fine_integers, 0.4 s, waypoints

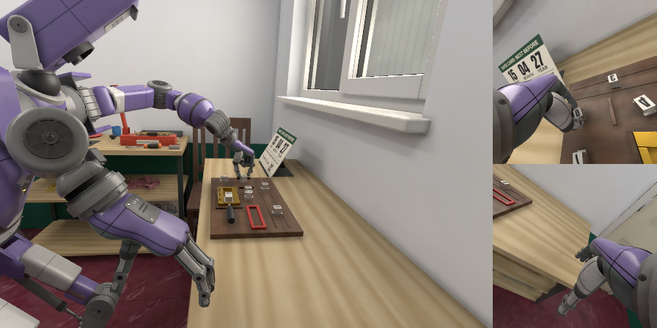R 440 -310 108, 0 0 -100, 100 0 0, 96, tips 15 -12 123, 21 106 124, 4 106 125, -13 107 122. L 584 339 53, 0 0 -100, -90 -45 0, 14, tips 15 -26 124, 16 -67 126, 6 -44 74, -10 -40 66. Camera 528 -614 372, 7 96 -28, 100 -6 4
43977,-30987,10765,-22185,-22195,36,9600,1495,-1204,12306,2110,10565,12424,396,10633,12532,-1254,10669,12162,58436,33888,5296,26707,-16541,33,1419,1529,-2634,12417,1551,-6739,12556,626,-4366,7386,-996,-4035,6577

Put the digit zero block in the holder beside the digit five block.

43971,-30983,10718,-22198,-22225,0,9600,1492,-1200,12307,2112,10562,12425,393,10631,12533,-1256,10666,12164,58437,33888,4596,26625,-16626,36,943,1539,-2972,12464,1564,-6199,12555,617,-4378,7406,-994,-4038,6534
